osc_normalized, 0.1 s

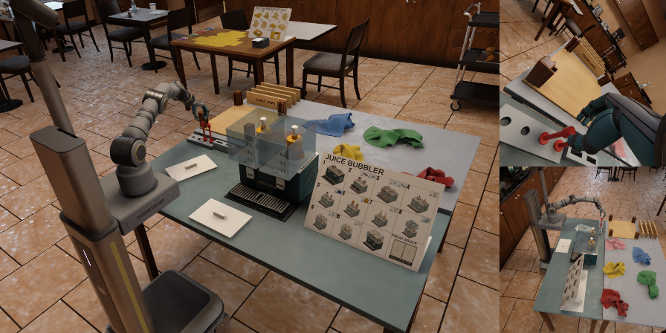R 644 228 160, -4 -10 -99, 97 -26 -1, 26, tips 13 20 104, 17 58 105, 4 59 105. Base. Camera -553 -1081 1005, 64 54 -55, 61 -79 -7

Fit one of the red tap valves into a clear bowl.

[0.002, -0.009, -0.036, -0.006, -0.005, 0.000, 0.36, 0.000, 0.000, 0.000, 0.000, 0.000, 0.000, 0.000, 0.000, 0.000, 0.000, 0.000, 0.000]
